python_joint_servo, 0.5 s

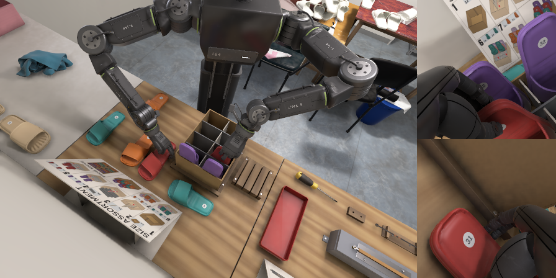R joints 57 71 -103 111 52 -17 -5, 402 -255 816, 15 -9 -99, 50 87 0, 67, tips 13 1 104, 20 80 106, 6 81 105, -8 35 47, -18 35 43. L joints 100 28 -116 112 55 -44 76, 479 -13 992, -9 -11 -99, -87 49 3, 7, tips 13 -26 105, 20 -46 106, 4 -47 105, -9 -36 47, -18 -35 43. Torso joints 785. Base. Camera 842 -137 1690, -51 8 -86, -3 99 11
right.servo_j([1.003, 1.247, -1.795, 1.945, 0.903, -0.297, -0.094])
right.gripper.move(0.067)
right.move_thumb(0.013, 0.001, 0.104)
right.move_index(0.020, 0.080, 0.106)
right.move_middle(0.006, 0.081, 0.105)
right.move_ring(-0.008, 0.035, 0.047)
right.move_little(-0.018, 0.035, 0.043)
left.servo_j([1.741, 0.481, -2.019, 1.961, 0.966, -0.770, 1.335])
left.gripper.move(0.007)
left.move_thumb(0.013, -0.026, 0.105)
left.move_index(0.020, -0.046, 0.106)
left.move_middle(0.004, -0.047, 0.105)
left.move_ring(-0.009, -0.036, 0.047)
left.move_little(-0.018, -0.035, 0.043)
torso.move(0.785)
base.move(0.000, 0.000, 0.000)

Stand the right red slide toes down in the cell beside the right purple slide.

right.servo_j([1.233, 1.420, -1.704, 2.125, 1.262, -0.472, -0.226])
right.gripper.move(0.053)
right.move_thumb(0.013, 0.017, 0.105)
right.move_index(0.020, 0.073, 0.106)
right.move_middle(0.005, 0.072, 0.105)
right.move_ring(-0.009, 0.035, 0.047)
left.servo_j([1.738, 0.481, -2.020, 1.962, 0.961, -0.771, 1.337])
left.gripper.move(0.011)
left.move_thumb(0.013, -0.024, 0.105)
left.move_index(0.020, -0.049, 0.106)
left.move_middle(0.004, -0.049, 0.105)
left.move_little(-0.018, -0.034, 0.044)
